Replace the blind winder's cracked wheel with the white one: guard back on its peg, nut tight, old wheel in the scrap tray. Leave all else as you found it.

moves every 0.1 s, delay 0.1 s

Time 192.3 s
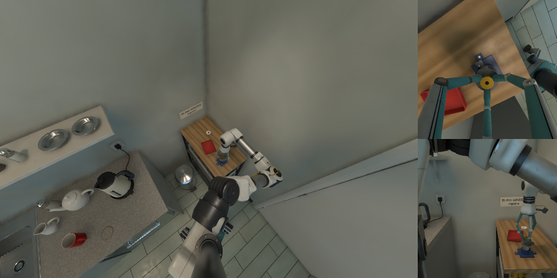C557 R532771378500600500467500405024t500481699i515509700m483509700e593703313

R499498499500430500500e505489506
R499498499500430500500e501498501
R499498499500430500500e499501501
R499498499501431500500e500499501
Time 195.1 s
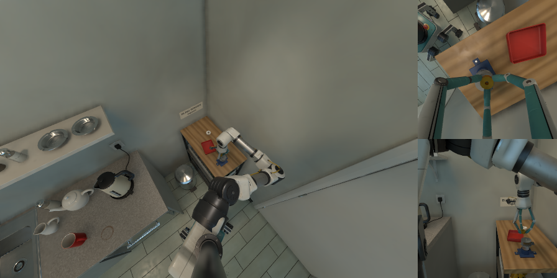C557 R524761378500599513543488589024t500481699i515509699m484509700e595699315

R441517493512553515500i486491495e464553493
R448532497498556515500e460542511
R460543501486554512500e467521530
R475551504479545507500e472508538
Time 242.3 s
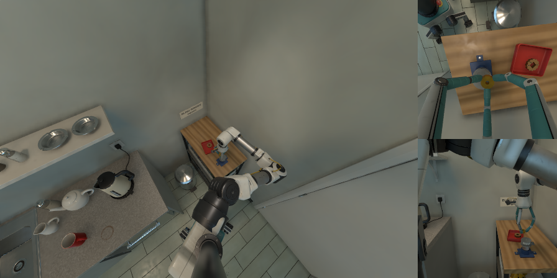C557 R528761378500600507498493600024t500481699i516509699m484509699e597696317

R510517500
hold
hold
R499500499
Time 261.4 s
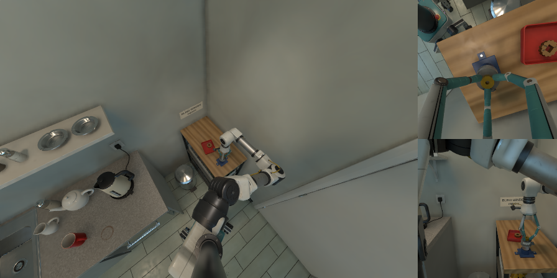C557 R532771378500600500535500594025t500481699i517509699m485510699e595699315

R499499500500573501500m510493496
R499499500500574500500e485524492
R499499499500574500500e492512497
R499499499500574500500e497503501
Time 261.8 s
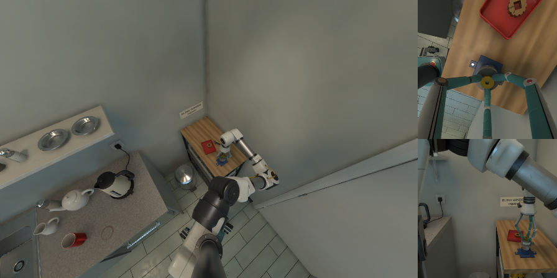C557 R532771378500600500592500540024t500481699i516509699m484509699e590710310

R499499500500574500500e499501501
R499499500500574500500e499501501
R499499500500575500500e500499502
R499499499500575500500t500506498i490496497m509494497e501498502
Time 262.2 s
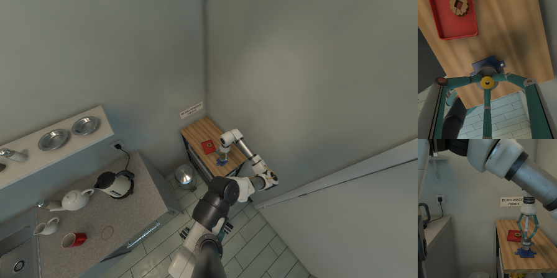C557 R532771378500600500592500462024t500481699i516509699m484509699e589711310

R499499499500574500500e500499502
R499499499500574500500e499500502
R499499499500574500500e500499502
R499499500500574500500e501498503
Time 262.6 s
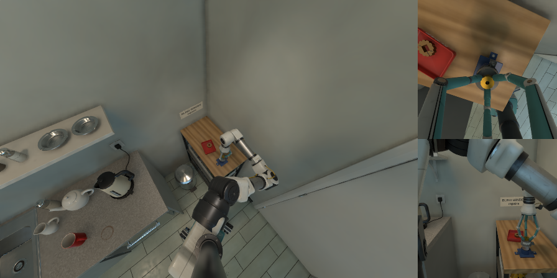C557 R532771378499600500536500407024t500481699i516509699m484509699e590710310

R499499500500574500500e498502501
R499499500500575500500e497503501
R499499499500575500500e498502501
R499499499500575500500t500507498i489495496m510493496e498502501
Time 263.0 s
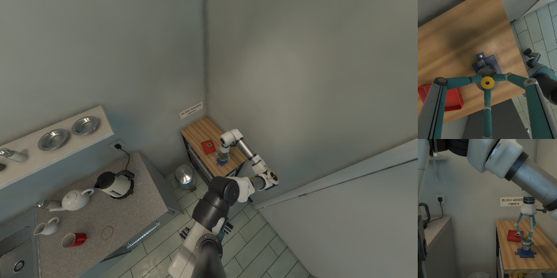C557 R532771378500600500458500409025t500481699i517510699m484509699e589711310

R499499499500574500500e498501501
R499499499500574500500e499500502
R499499499500574500500e500498502
R499499499500574500500e497504500
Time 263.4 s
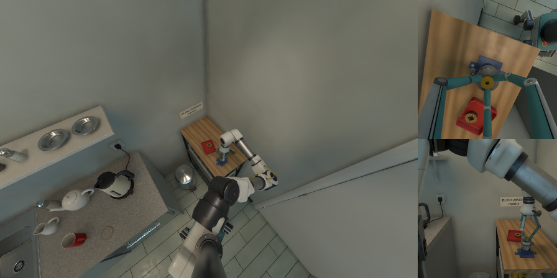C557 R532771378500600501405500468024t500481699i516509699m484509699e589711310

R499499499500571500500
R499499499500552500500
R499498499500530500500
R499498499500513500500
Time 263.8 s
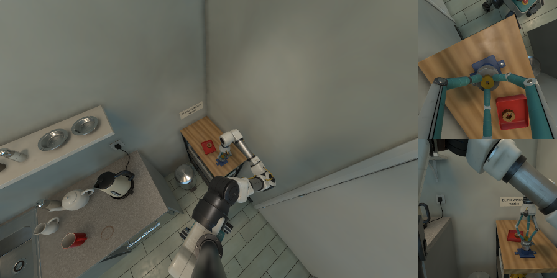C557 R532771378500600500407500536024t500481699i516509699m484509699e587714309

hold
hold
hold
Rt500506498i491496497m508495497
Rt500502499i497499499m503498499
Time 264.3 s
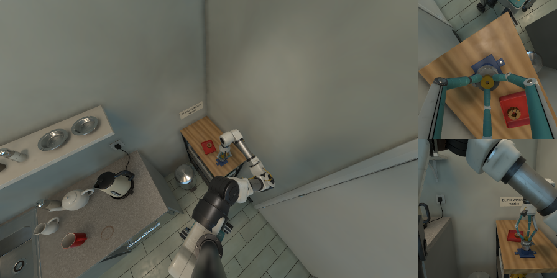C557 R532771378500600500409500542026t500480699i517510699m483509699e586715308

Rt500499500i501500500m499500500
Rt500499500i501501500m499501500
R499499499t500498500i502501500m498501500
Rt500498500i502501500m498501500
Rt500497500i502501500m498501500
Ri502502500m497502500
R500499499500496500500
R500499499500478500500i501501500
R500499499500456500500t500499500
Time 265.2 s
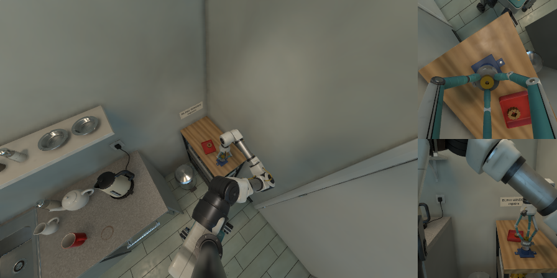C557 R532771378500600500409500542035t500476699i521512699m479512699e586715308

R499499499500439500500t500499501i501500500
R499499499500430500500
R499498500500427500500
R499498499500426500500
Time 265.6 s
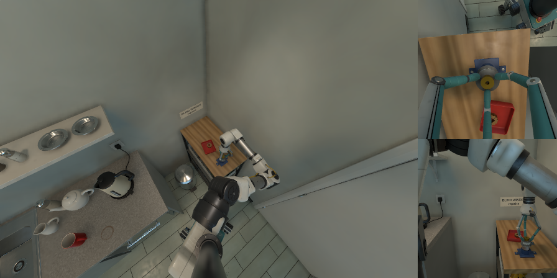C557 R532771378500600500401500488036t500475700i521512699m479512699e592707311

R499499499500426500500e510478510
R499499499500426500500e504490505
R499499499500426500500e501497502
R499499499500426500500e500500501
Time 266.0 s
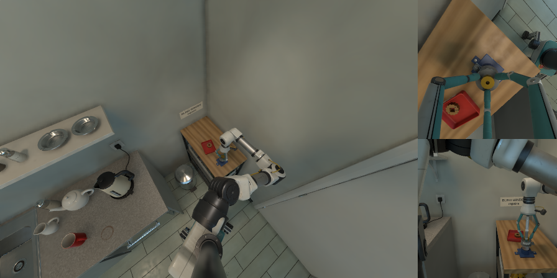C557 R532771378500600500440500420037t500475700i522512699m479512699e596698315

R499499499500426500500e499503499
R499499499500426500500e500500500
R499498499501425500500e499502499
R499499499501425500500e500498501
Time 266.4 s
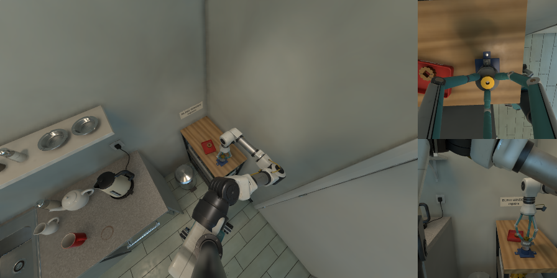C557 R532771378500600500516500401037t500475700i522512699m479512699e596698315

R500499499501425500500e499500501
R500499499500426499500e500500501
R500499499500426499500e499501501
R499498499500426499500e499502501
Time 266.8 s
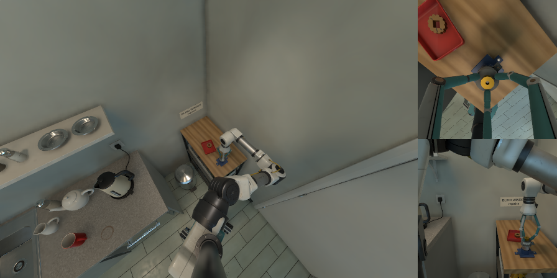C557 R532771378500600500583501444037t500475700i522512699m479512699e596698315

R499498499500426500500e499502500
R499499499500426500500e500499502
R499499499500425500500e499501501
R499499499500425500500e500498502
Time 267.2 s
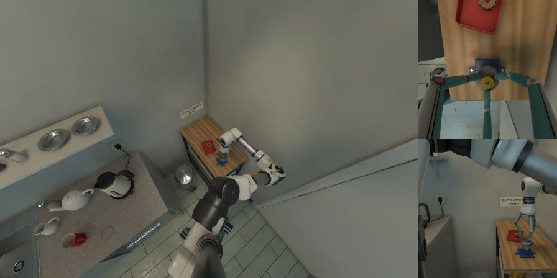C557 R532771378500600500598500520037t500475700i522512699m479512699e596698315

R499499499500425500500e500498502
R499499499500426500500e500499502
R499499499500426500500e501497503
R499499500500430500500
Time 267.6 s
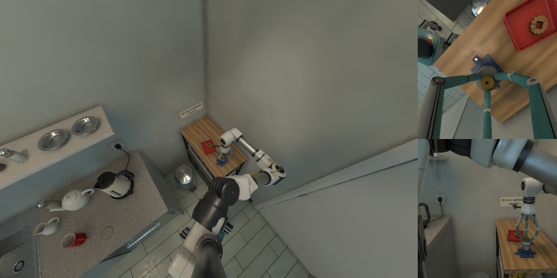C557 R532771378500600500552500585037t500475700i522512699m479512699e596698315

R499498500500448499500
R500499499500470499500
R499499499500487500500
hold
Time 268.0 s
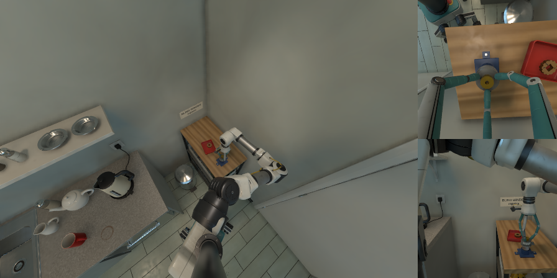C557 R532771378500600500493500600037t500475700i522512699m479512699e597694317

hold
hold
Rt500503500i498499500m502499500
Rt500506500i496498500m504498500
hold
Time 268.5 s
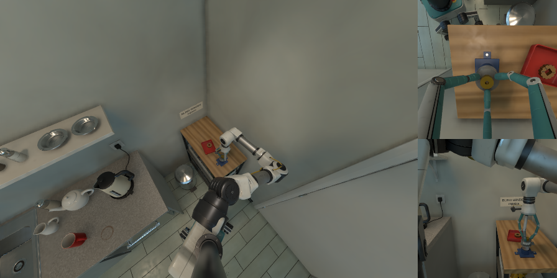C557 R532771378500600500489500599036t500476700i521512699m479512699e598693317

Rt500506500i496498500m504498500
Rt500501499i496498500m504498500
Rm504497500
Rt500505499i497498499m504498499
Rt500512497i490494496m511494496
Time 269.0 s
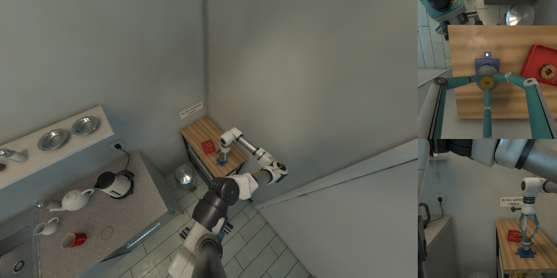C557 R532771378500600500489500599026t500480699i517509700m483510700e598693317

Rt500518495i482490493m518489493
Rt500519493i480488492m520488491
R499499499500503500500t500518494
R499499500500522500500e495513495
R499498500500543500500
R499498500500560500500m519487492e487531488
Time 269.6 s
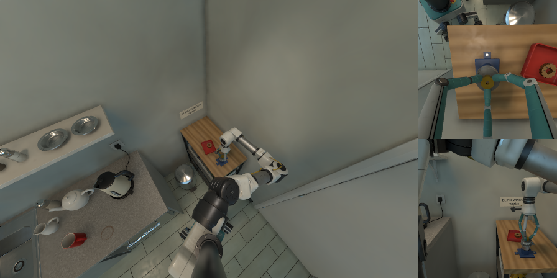C557 R532771378500600500495500600023t500482699i516509699m485510699e597694317

R499498499501568500500
R499499499501570500500e481537486
R499499499500571500500i479490492m518486492
R499499500500572500500e486523493
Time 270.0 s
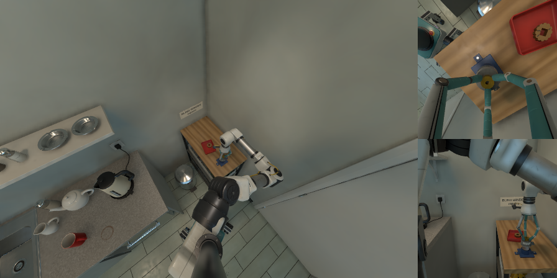C557 R532771378500600501558500581023t500482699i516508699m485510699e593704312

R499498500500572500500e494509499
R499498500500572500500e496504500
R499498499500572500500e497503500
R500499499500572500500e499501501
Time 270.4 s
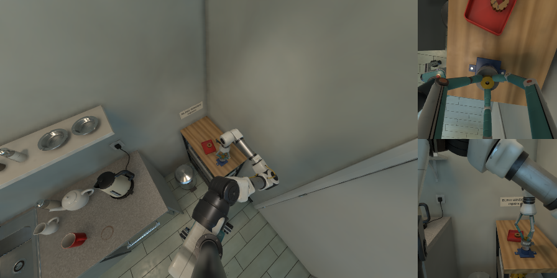C557 R532771378500600500599500517023t500482699i516509699m484509699e590710310

R500499499500572500500e501498502
R500498499500572500500e500499502
R500498499500572500500e499500501
R499498499500573500500e499501501
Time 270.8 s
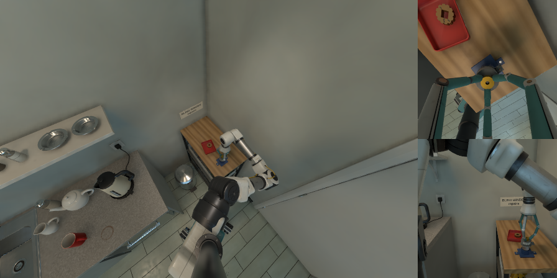C557 R532771378500600500582501442023t500482699i516509699m484510699e590710310

R499498499500573500500e498502501
R499498499500572500500e499501501
R499498499500572500500e500499502
R500498499500572500500e502497502
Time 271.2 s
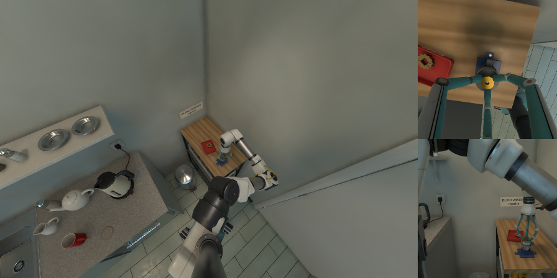C557 R532771378500600500517500401023t500482699i516509699m485510699e589711310

R500498499500572500500e501498502
R500498499500572500500e500500501
R499498499500573500500t500516495m518484492e499502500
R500498498500573500500e498503500
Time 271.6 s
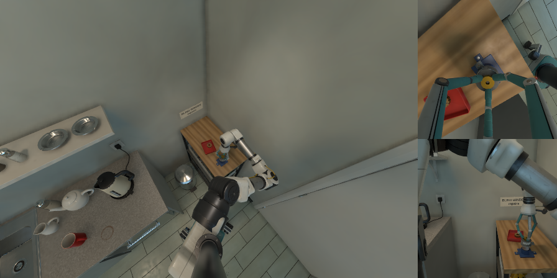C557 R532771378500600500443500418023t500482699i517508699m486511699e590710310

R500498498500569500500i476494492m514480492e499501500
R499498499500551500500i475498492m512477492
Ri475503493m510472492e500499502
Rt500517495i475506493m509470492
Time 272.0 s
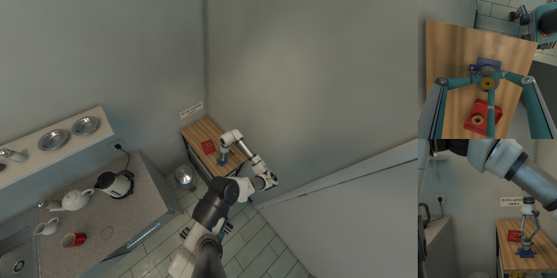C557 R532771378500600500403500477023t500482699i517501698m490517699e589711310

R499498501501505500500i477509494
R499498502
hold
hold
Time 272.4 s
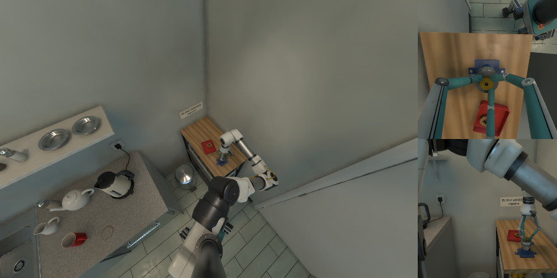C557 R532771378500600500401500488022t500482699i514505698m489516699e590711310

Rt501513496i484502495m512483494
Rt500504499i495501499m503492499
Rt500499500i501500500m499500500
Rt500498500m498500500
Rt500498500i500501500m497500500
